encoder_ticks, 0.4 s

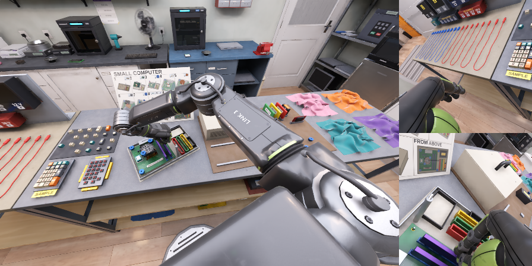R joints 93 2 -114 70 -97 101 -29, 519 -71 72, 0 0 -100, 11 -99 0, 0, tips 14 40 124, 23 47 125, 6 50 125, -10 41 61, -22 40 55. L joints -11 66 40 129 55 -104 48, 349 470 219, 0 0 -100, -82 -57 1, 96, tips 15 12 123, 21 -106 124, 4 -106 125, -13 -107 122, -28 -104 102. Torso joints 463. Base. Head -28 48. Camera 92 -34 570, 59 -32 -74, -47 -88 0
3109,2070,747,2844,950,3194,1714,0,14,40,124,23,47,125,6,50,125,-10,41,61,-22,40,55,1926,2803,2504,3519,2670,861,2592,96,15,12,123,21,-106,124,4,-106,125,-13,-107,122,-28,-104,102,463,0,0,2048,1729,2593

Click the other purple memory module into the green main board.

3099,2070,744,2839,945,3185,1720,0,15,45,122,24,49,125,6,49,125,-10,42,61,-22,40,55,1926,2803,2504,3519,2670,861,2592,96,15,12,123,21,-106,124,4,-106,125,-13,-107,122,-28,-104,102,463,0,0,2048,1729,2593
